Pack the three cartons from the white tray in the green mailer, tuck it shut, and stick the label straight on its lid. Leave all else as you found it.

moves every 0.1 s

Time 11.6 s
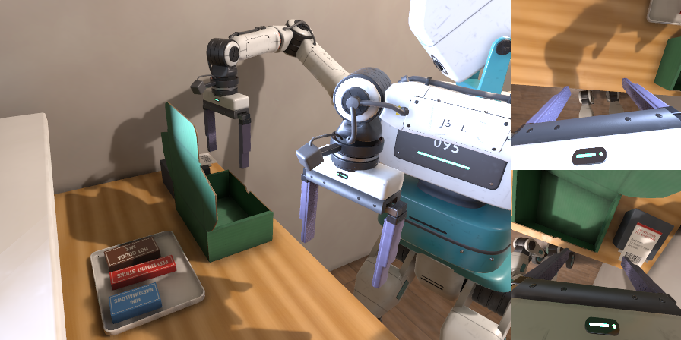C527 R476601468500600500434500575128e523533527 L529597366500600500434500575128e594540331

hold
hold
R498500498499501501500
R494500496498503504500
R490500493497505506500
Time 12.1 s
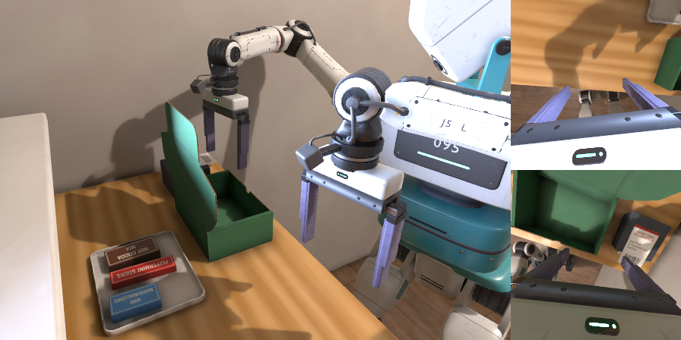C527 R474601467496600498436499577128e524533527 L529597366500600500434500575128e594540331

R487500489496506508500
R484499486494507510500
R481496482492509512500e502505505
R479493478489510514500e502507506
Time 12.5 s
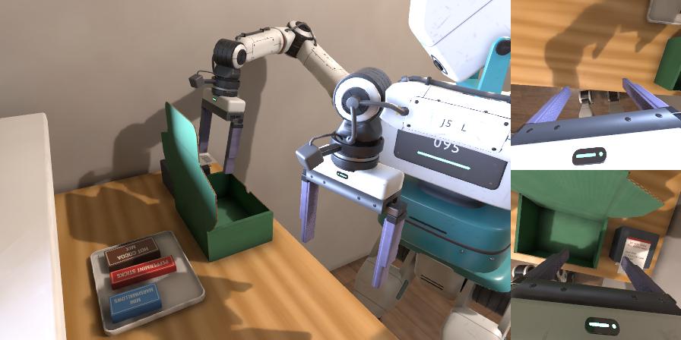C527 R467599460479597489447498585128e524534528 L529597366500600500434500575128e594540331

R478489473486511515500e502507506
R478485468483511515500
R480480464481510515500
R484474462478509515500
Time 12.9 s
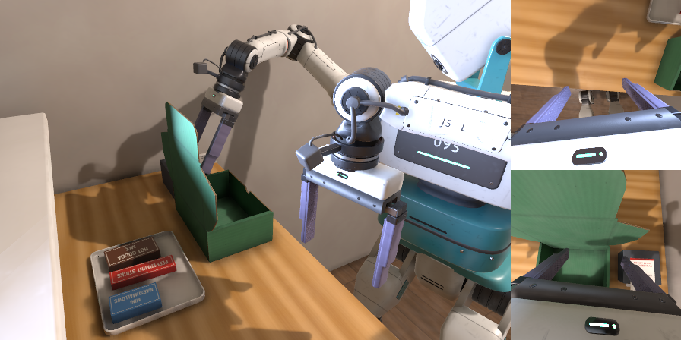C527 R458592446455584471460511591128e525536530 L529597366500600500434500575128e594540331

R488469461475508513500
R494467462473507511500e507507508
R498466466473506509500e510502507
R501467474474506506500e513498507
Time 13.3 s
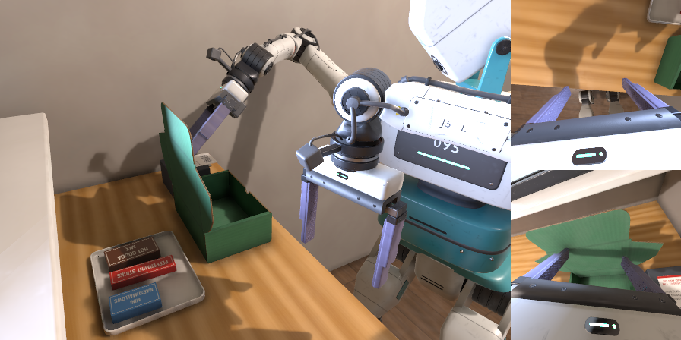C527 R455579431440563450466537586128e528539533 L529597366500600500434500575128e594540331

R502471481474505505500e515497507
R501475487476502505500e518495507
R503478491480498505500e520491505
R507481492484494506500e521488503
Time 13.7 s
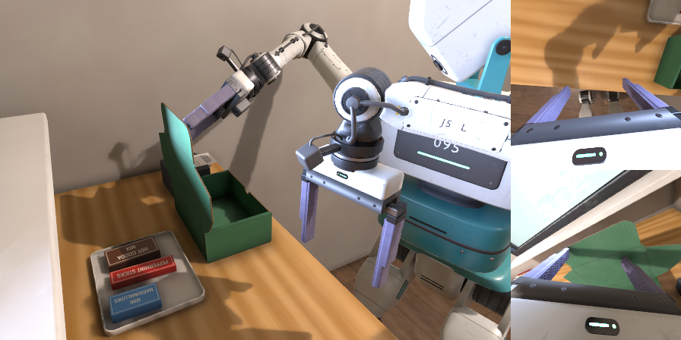C527 R457567425435534432463564567128e535536536 L529597366500600500434500575128e594540331

R515483492488489506500e521489502
R525485491492484505500e521490503
R534485492495481506500e522492503
R540483495498479507500e524495504
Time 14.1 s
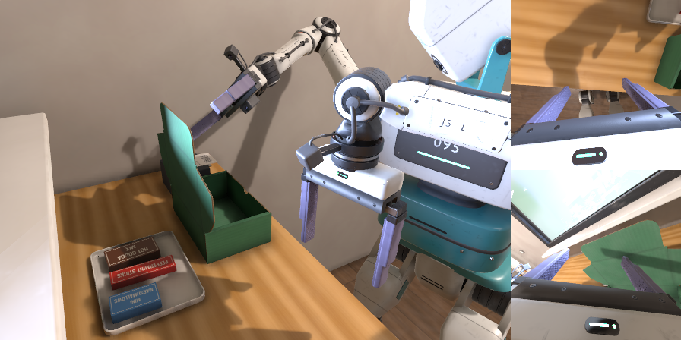C527 R469560421452520415442566548128e545532537 L529597366500600500434500575128e594540331

R544482500502477509500e525498505
R545481505505477511500e525502506
R545483511507479513500e525506507
R542488517509481514500e525508508
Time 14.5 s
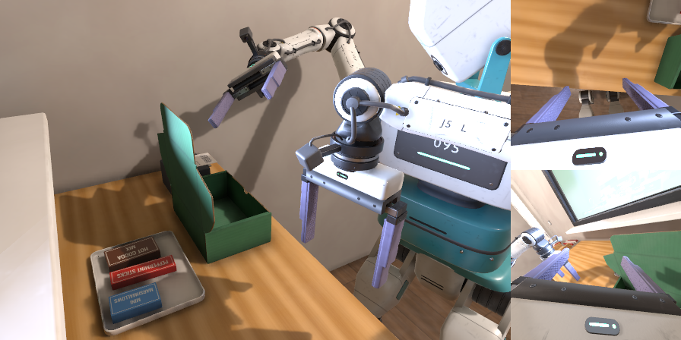C527 R488552425478522405419550530128e556533540 L529597366500600500434500575128e594540331

R538495522512483513500e523510507
R533502527514486512500e521512506
R527507531515489510500e520513506
R522511534515491508500e518512505
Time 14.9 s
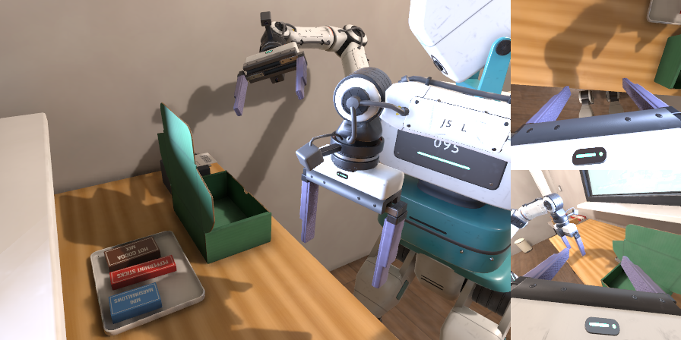C527 R502554438491540409408531522128e567538543 L529597366500600500434500575128e594540331

R517514535515494506500e516512504
R514514534515496505500e514512504
R510513533514498504500e512510503
R508512531512499503500e511509502
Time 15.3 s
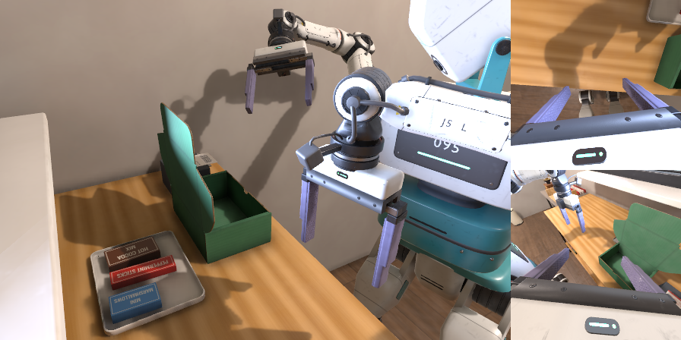C527 R508561453492558419405520524128e574543545 L529597366500600500434500575128e594540331

R506511528510500502500e509508501
R505509524509500501500e507508502
R504507519507500501500e504506501
R502505513505500500500e503502500
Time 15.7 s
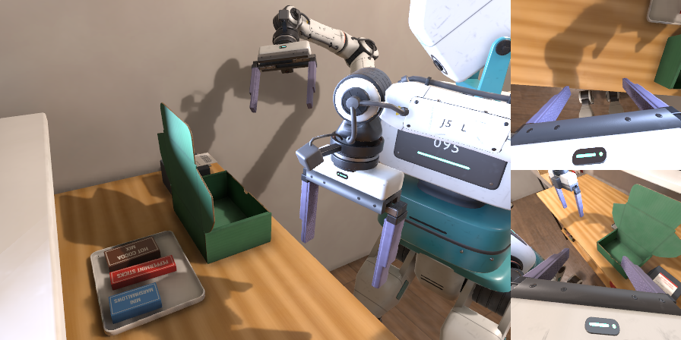C527 R510564462490566426405515526128e578547545 L529597366500600500434500575128e594540331

R501503508503501500500e501500499
hold
hold
hold
L500499500
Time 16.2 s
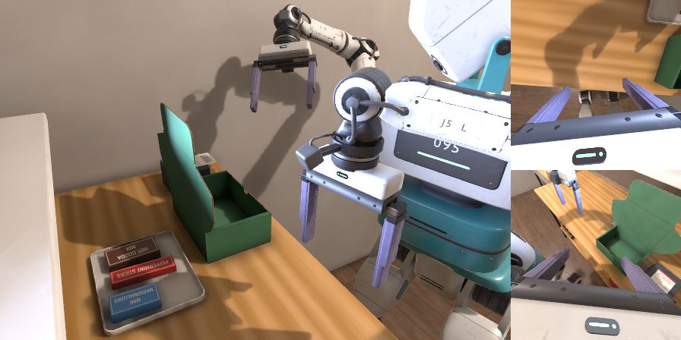C527 R510565464490568428405515527128e578548545 L529597366500600500434500575128e594540331

R500496500e499495500 L500496500e500496500
R500490500e499490500 L500491500e500490500
R500485500e499484500 L500485500e500485500
R500481500e499480500 L500480500e500481500
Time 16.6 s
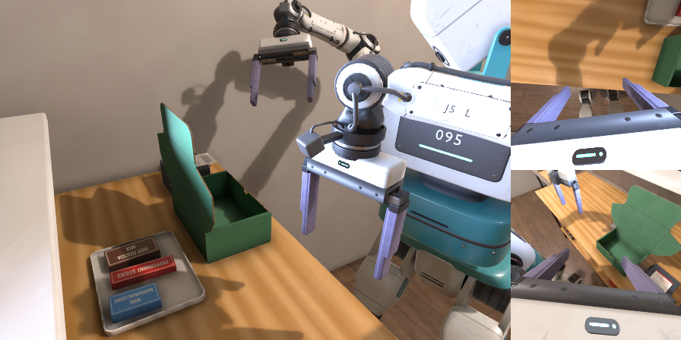C527 R510560464490568428405515527128e578544545 L529592366500600500434500575128e594536331

R501476500e499477500 L500476500e500478501
R501474500e499476499 L500475500e500477501
R500475500e499476499 L500475500e500477501
R500478500e499478500 L500478500e500478500
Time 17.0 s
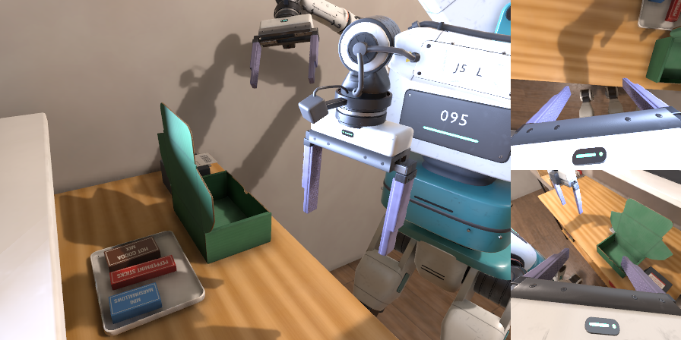C527 R510549464490568428405515527128e578533545 L529581366500600500434500575128e594526331

R500479500e499478500 L500479500e500478500
R500479500e499478500 L500479500e500478500
R500479500e499478500 L500479500e500479500
R500479500e499478500 L500479500e500479500
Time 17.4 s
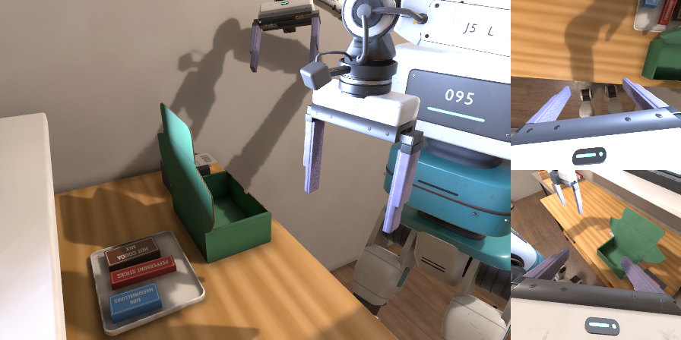C527 R510540464490568428405515527128e578524545 L529572366500600500434500575128e594516331

R500478500e499478500 L500478500e500478500
R500478500e499478500 L500478500e500478500
R500478500e499478500 L500478500e500478500
R500479500e500477500 L500478500e500478500
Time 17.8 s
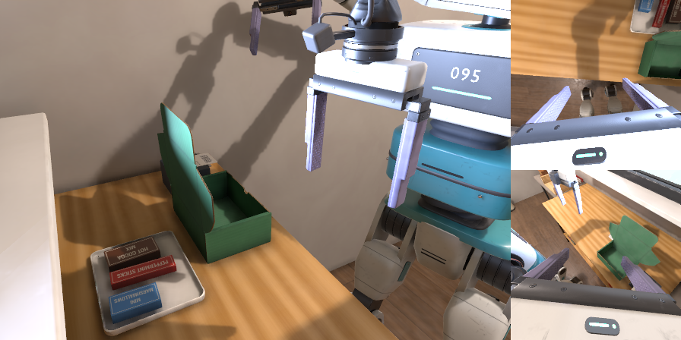C527 R510529464490568428405515527128e578514545 L529561366500600500434500575128e594506331

R500478500e500477500 L500478500e500478500
R500478500e499477500 L500478500e500478500
R500478500e499478500 L500478500e500478500
R500481500e500479500 L500481500e500479500
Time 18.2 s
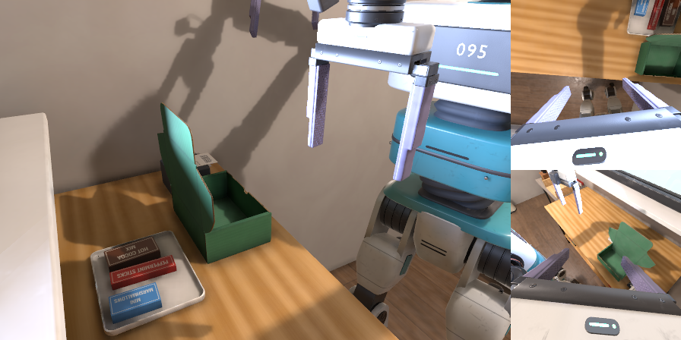C527 R510519464490568428405515527128e578504545 L529551366500600500434500575128e594496331

R500486500e501482500 L500486500e500482499
R500492500e500489500 L500492500e500489499
R500496500
hold
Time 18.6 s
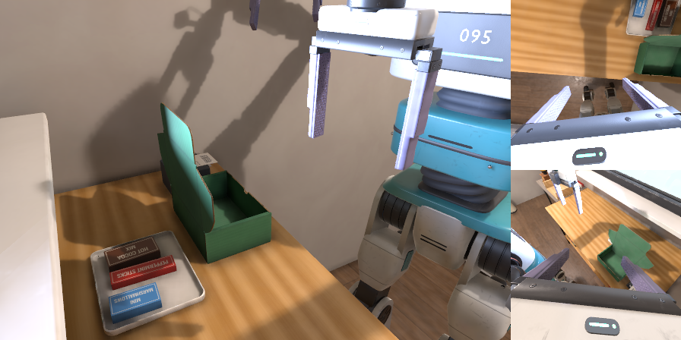C527 R510517464490568428405515527128e578499546 L529549366500600500434500575128e594491331

R500499500
hold
hold
B499500498
B494500489
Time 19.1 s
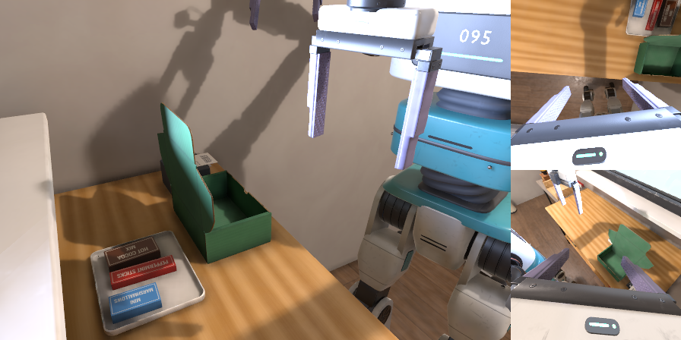C527 R510517464490568428405515527128e579499546 L528549366500600500434500575128e594491331

L500499500 B486500474
R501499502500500500500 B476501457
R502499503 L501498503 B469502445
B465502437
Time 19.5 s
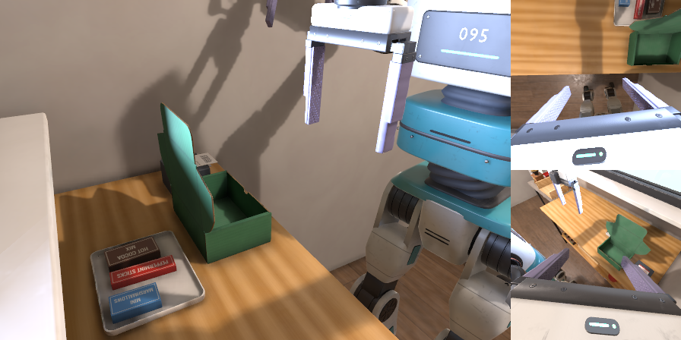C527 R521517482481568429409515539128e599499555 L528549382500600500443500582128e589491340

R501500501 B464502435
B466502438
B471501447
B478501461
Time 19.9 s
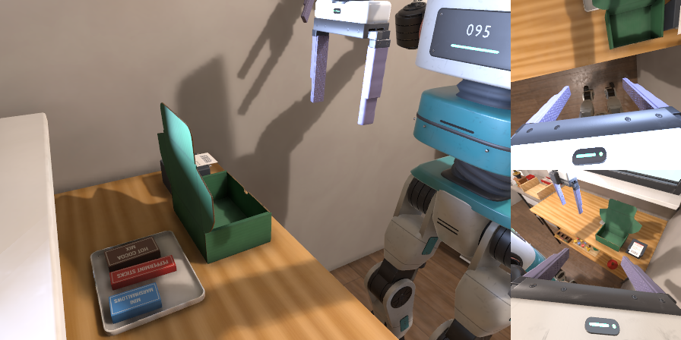C527 R542517506469568433417515553128e634499564 L531548406500600500458500591128e584491355

R499500498 B488501477
R498500497 B498500490
L498501498 B508500489
B517500477
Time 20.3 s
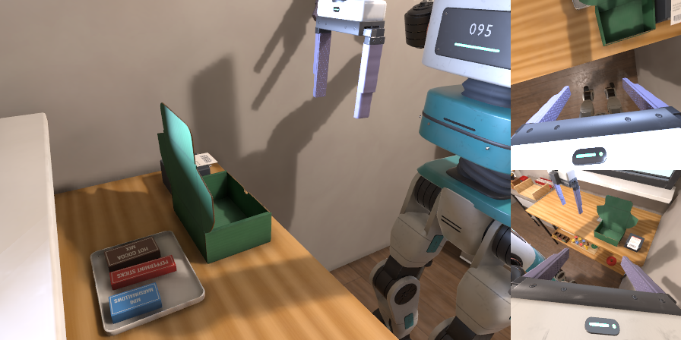C527 R550516513465568436421515559128e642499565 L532548414500600500465500594128e581491358

B525499461
R499500501 B532498449
L499501501 B538498439
R500500501 L499501501 B543498432
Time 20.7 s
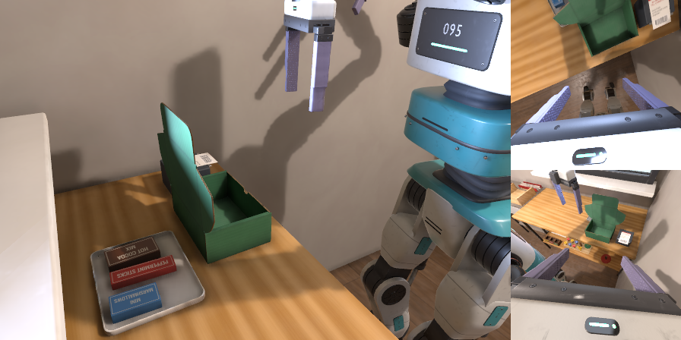C527 R547516521456568442430515570128e646499559 L515548426500600500479500598128e555491364

B545497429
B545497429
B543497432
B539497438
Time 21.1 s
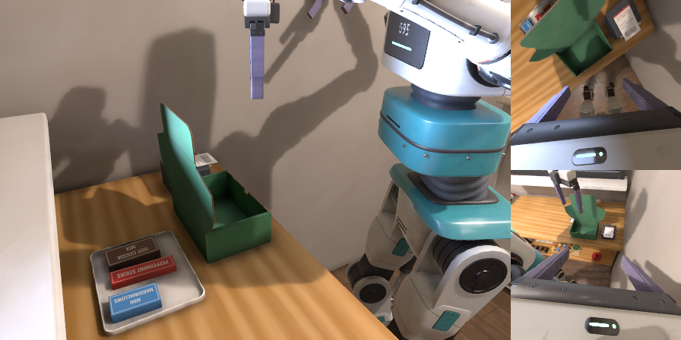C527 R545516534444568453447515584128e650499549 L493549448500600500501500600128e519491378

B533498446
B526499457
R501500499 B518499471
R500500499 L501499499 B509500486
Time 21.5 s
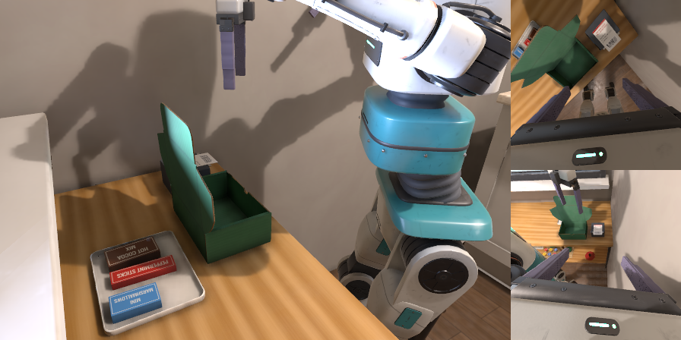C527 R546517542438568461459515590128e652499542 L482549464500600500514500599128e499491392

L501499498
L501499498
R500499499
hold
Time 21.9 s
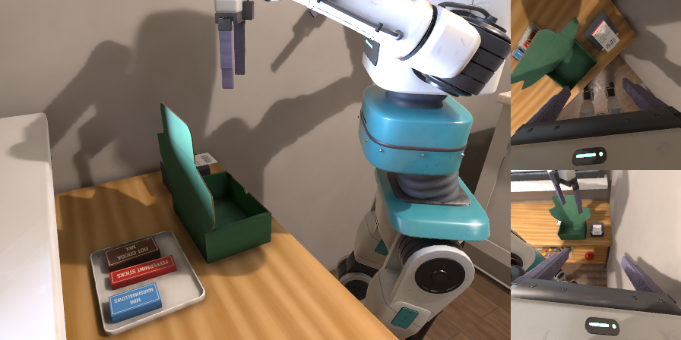C527 R546516542438568461460515590128e652499542 L482548464500600500515500599128e498491392

hold
hold
L499500499500500500460
L493501492500500500460
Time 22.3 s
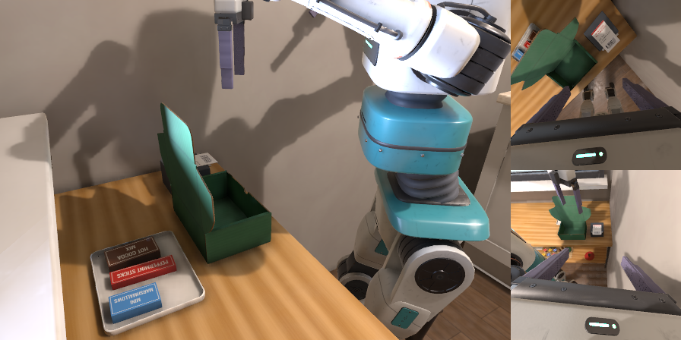C527 R545516542438568461460515590128e652499542 L482548464500600500515500599128e498491392

L485502484500500500460
L476501474500499500460
L469499467500499500466
L466497464500498500500
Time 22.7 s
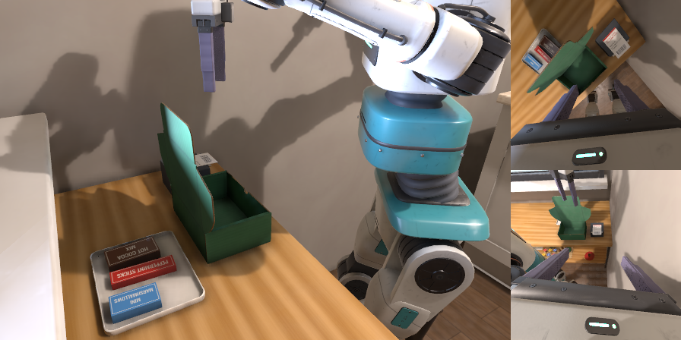C527 R545516542438568461460515590128e652499542 L472549454500600500514500599088e497494384

L464496464500497500500e501501481
L463496463500497500500
L464497463500496500500
L465500462499493501500
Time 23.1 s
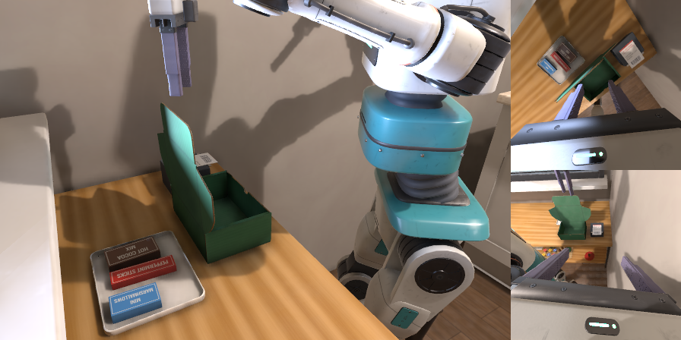C527 R545516542438568461460515590128e652499542 L454547435501600501507499600060e497495376

L465505463499491501500
L468514465500488500500
L471524467500485500500e499510490
L476533471499483501500
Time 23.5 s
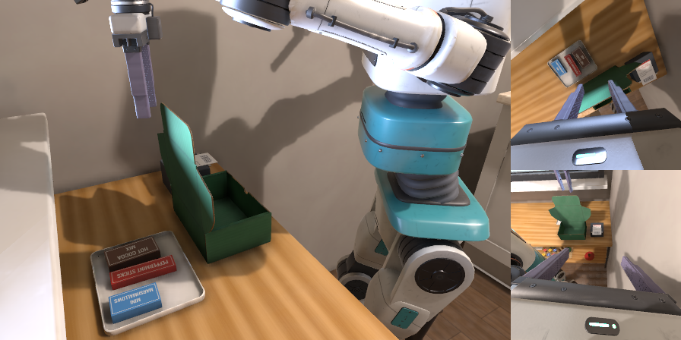C527 R545516542438568461460515590128e652499542 L442553422501600501491499600060e496499372

L482540476499483501500
L485544479500485501500
L486546480500487501500
L487547482500490500500
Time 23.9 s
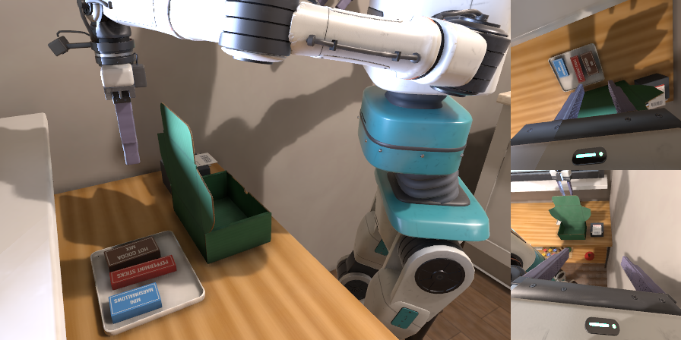C527 R545516542438568461460515590128e652499542 L434575410500600500466500594060e495508367

L487547484500492500500e497520499
L489548486500492501500
L491549489500493501500
L493549491500494500500
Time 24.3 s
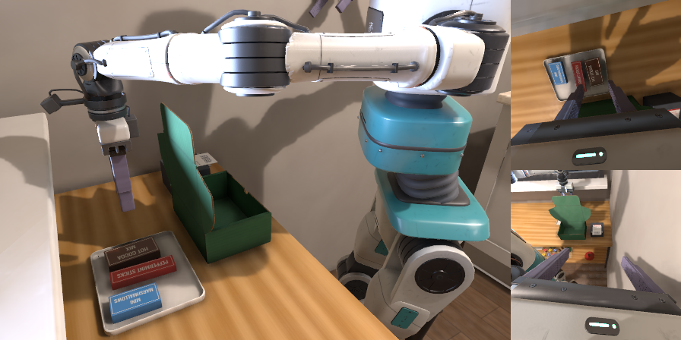C527 R545516542438568461460515590128e652499542 L430597405500600500455500590060e494519367

L495547495500495500500
L497539497500496501500
L498528499500497501500
L499514500
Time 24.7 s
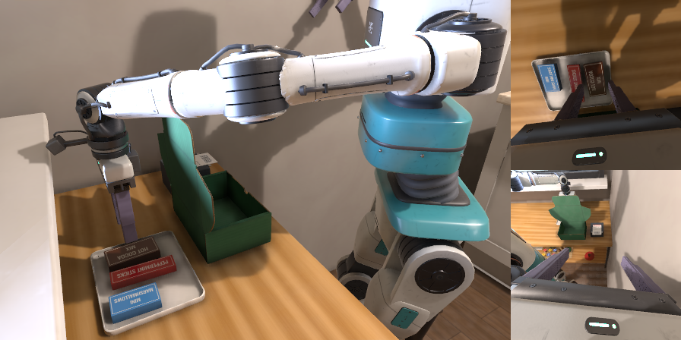C527 R545516542438568461460515590128e652499542 L429612403500600500451500587060e494528369

L500505500
hold
hold
L500509500500499500500e499502503
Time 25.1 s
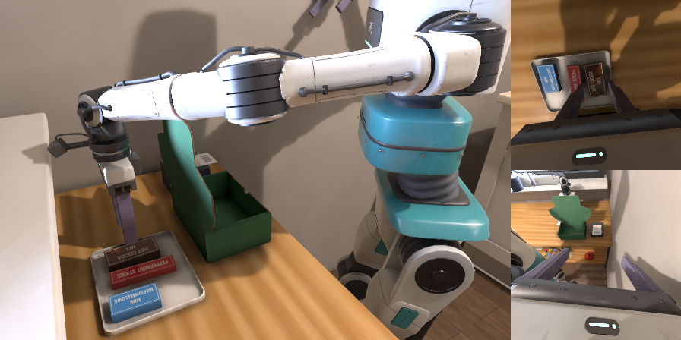C527 R545516542438568461460515590128e652499542 L429612403500600500451500587060e494529369

L499520500e499507507
L499525500
L500525500
L500522500
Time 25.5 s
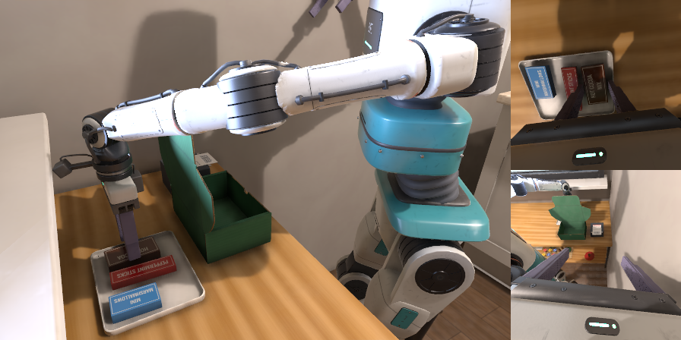C527 R545516542438568461460515590128e652499542 L428624403500600500450500587060e494533373

L500518500
L500510501
hold
hold
L500500499500500500492
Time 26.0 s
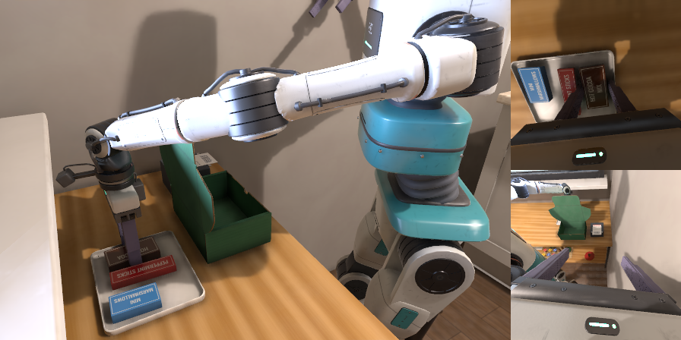C527 R545516542438568461460515590128e652499542 L428627404500600500450500587060e494536374

hold
hold
hold
hold
hold
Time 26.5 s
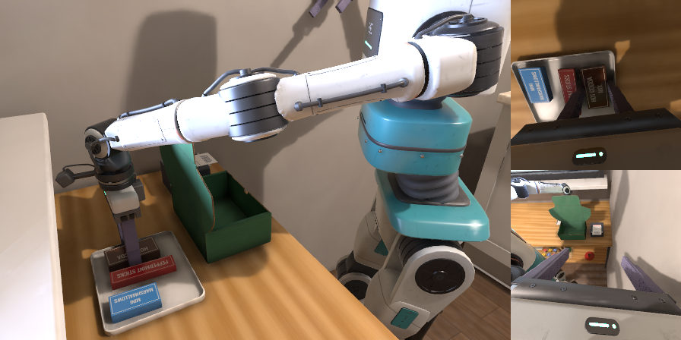C527 R545516542438568461460515590128e652499542 L428627403500600500450500587054e494536374

L500490500
L500478500
L500467500
L501462501
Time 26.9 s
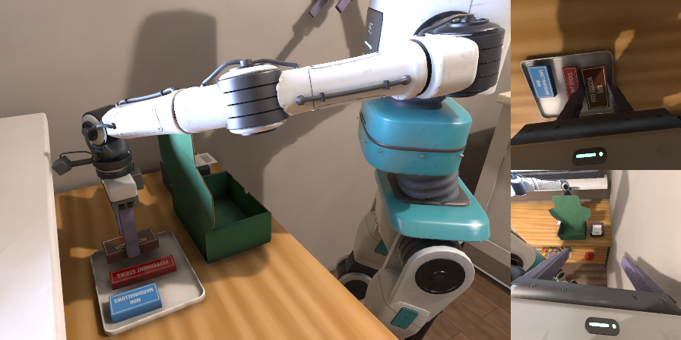C527 R545516542438568461460515590128e652499542 L428621403500600500450500587054e494532371

L501455502e501473490
L503450502e501471490
L505448503501501500500e502473489
L506449504e503476491
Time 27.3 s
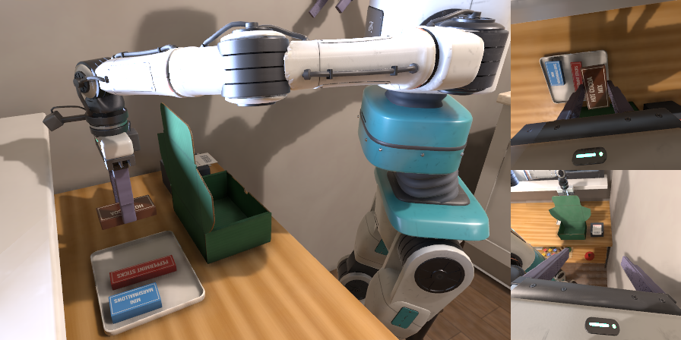C527 R545516542438568461460515590128e652498542 L430598404499600501450499587054e494520366

L506448505e503473496
L508449506
L510449508
L511449509501500500500
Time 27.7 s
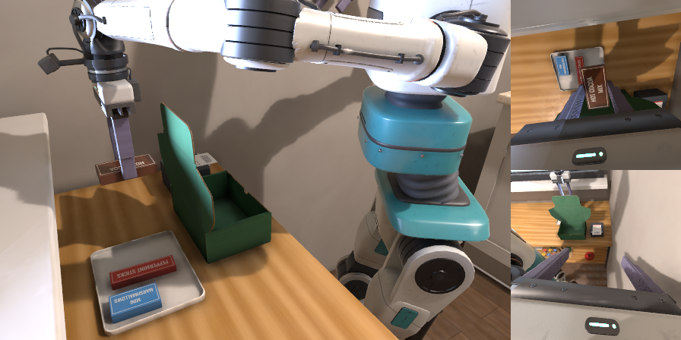C527 R545516542438568461460515590128e652499542 L433575407499600501451499587054e496509364

L513451510
L515452513
L518454516e505476505
L522457519e506476505
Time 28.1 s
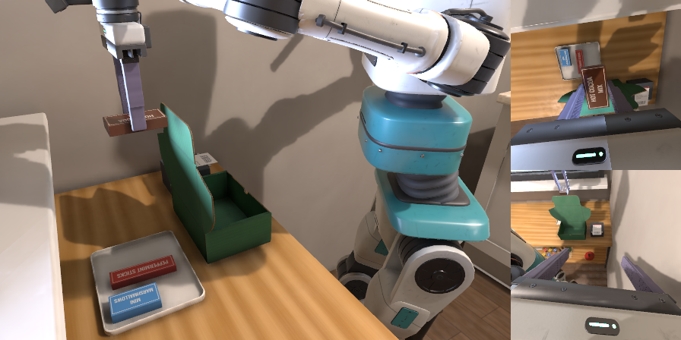C527 R545516542438568461460515590128e652499542 L440553413499600502451498587054e498499365

L527465524500500500500e506481504
L531474529e505485505
L534486533e504489505
L536498535
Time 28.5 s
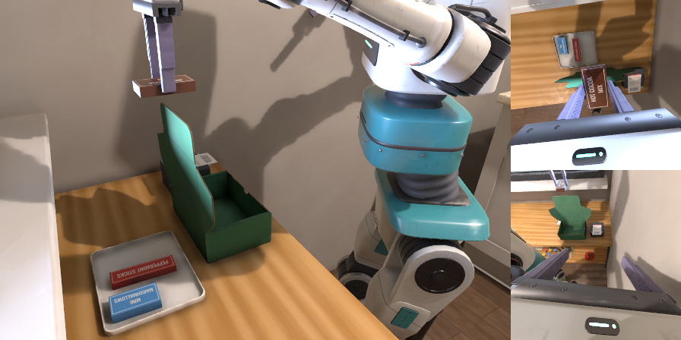C527 R545516542438568461460515590128e652499542 L453542425498600502451498587054e500492367

L535510535501500500500
L533519534
L530527532
L525533530
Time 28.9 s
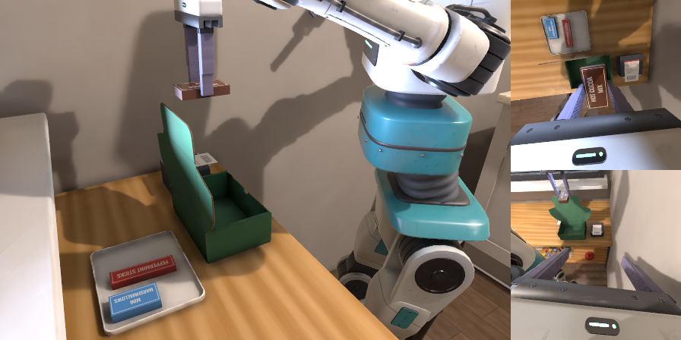C527 R545516542438568461460515590128e652499542 L468549440498600502451497587054e499493370

L518540525e493512511
L509545519501501500500e493515509
L498548511e493519506
L489549504
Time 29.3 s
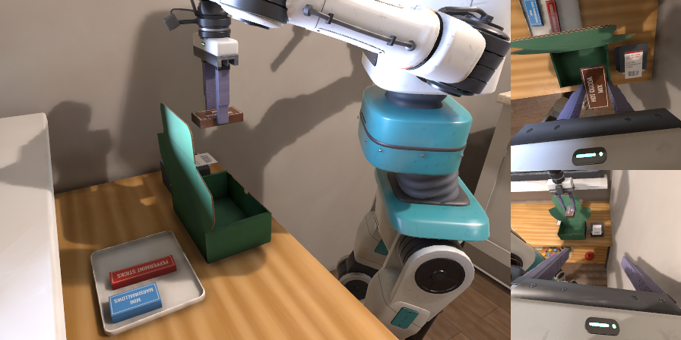C527 R545516542438568461460515590128e652499542 L472569448498600503451497587054e496500375

L484549499501500500500
L483549496
L486548495
L489546496501500501500e497522500
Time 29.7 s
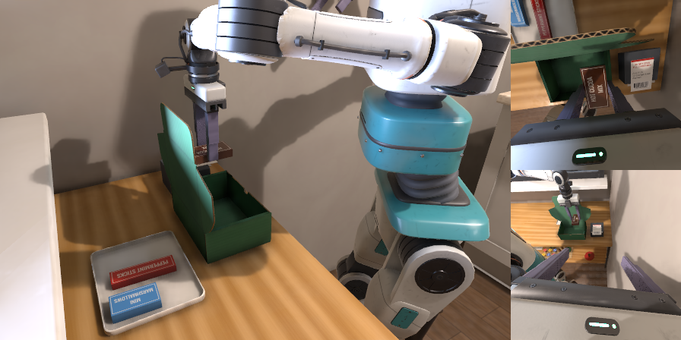C527 R545516542438568461460515590128e652499542 L465591447498600503451496587054e493512375

L494539497e498517501
L497528498
L499515500
hold
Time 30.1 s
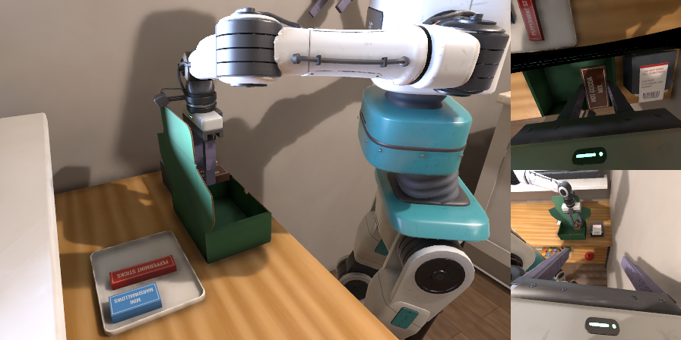C527 R545516542438568461460515590128e652499542 L463604447497600504451495587054e492518376

hold
hold
hold
L500508499
L500518499
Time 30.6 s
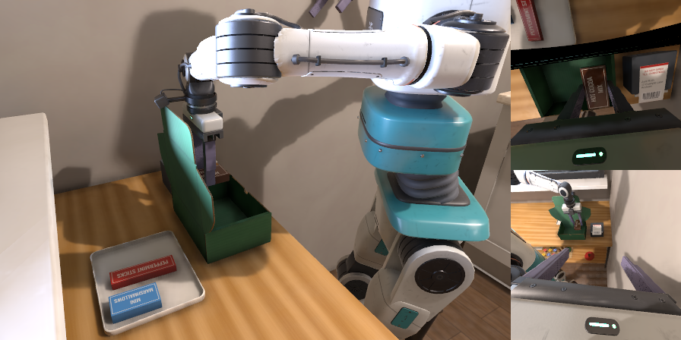C527 R545516542438568461460515590128e652499542 L463605446497600504451495587054e492519376

L500528499
L499533500
L500534500e500517505
L500531500e501514504
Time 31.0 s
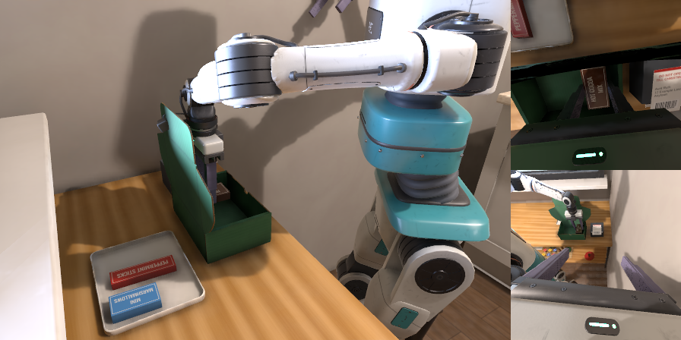C527 R545516542438568461460515590128e652499542 L463619446497600504451495587054e492526378

L500524500e501512503
L499517501501500500508e501510502
L500510500e500505502
Le500500500
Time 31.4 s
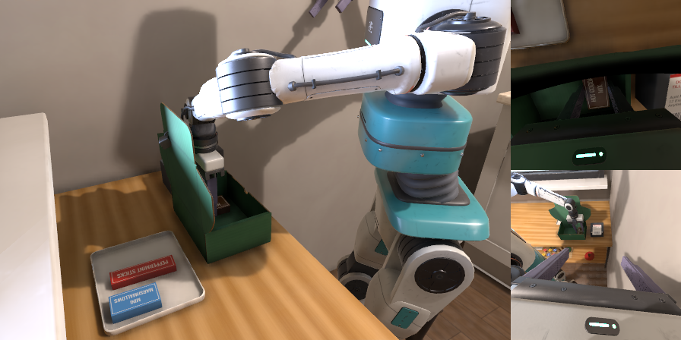C527 R545516542438568461460515590128e652499542 L463627446498600505451495587054e492531379

hold
hold
hold
hold
hold
